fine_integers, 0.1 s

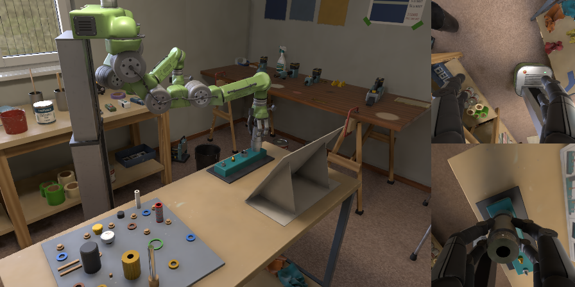R 649 -101 138, 0 0 -100, 17 -98 0, 26, tips 19 -20 146, 18 21 146, -18 20 146, -18 -20 146. L 346 401 167, 0 0 -100, 0 -100 0, 126, tips 18 74 147, 18 -74 147, -18 -74 147, -18 74 147. Base. Camera 97 -1373 751, 24 87 -44, 97 -25 2
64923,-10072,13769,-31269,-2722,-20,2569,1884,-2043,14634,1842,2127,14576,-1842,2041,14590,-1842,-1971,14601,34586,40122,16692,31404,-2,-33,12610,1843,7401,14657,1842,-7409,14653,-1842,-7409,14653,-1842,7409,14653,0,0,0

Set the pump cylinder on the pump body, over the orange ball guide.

65077,-10009,13674,-31286,-2585,-1,1070,1793,193,13637,1892,-1002,13130,-1792,-1077,13093,-1742,956,13282,34554,40125,16704,31409,-2,-13,12610,1842,7401,14657,1842,-7409,14653,-1842,-7409,14653,-1842,7408,14653,6,2,-1
